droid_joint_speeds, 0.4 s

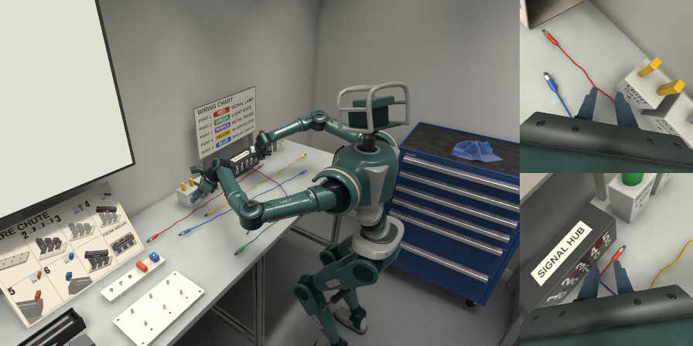R joints 103 1 -110 68 -107 87 106, 608 -47 949, 48 -38 -79, -63 -78 0, 27. L joints 78 56 -70 88 -131 82 66, 608 409 951, 51 34 -79, 57 -82 1, 32. Torso joints 330. Base. Camera -317 1163 1774, 51 -69 -52, -80 -60 0

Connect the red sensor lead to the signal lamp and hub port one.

[-0.12, -0.23, -0.01, -0.52, 0.12, 0.29, 0.28, 0.76, 0.00, 0.03, 0.05, -0.57, -0.07, -0.04, 0.03, 0.71, 0.000, 0.000, 0.000, 0.000]
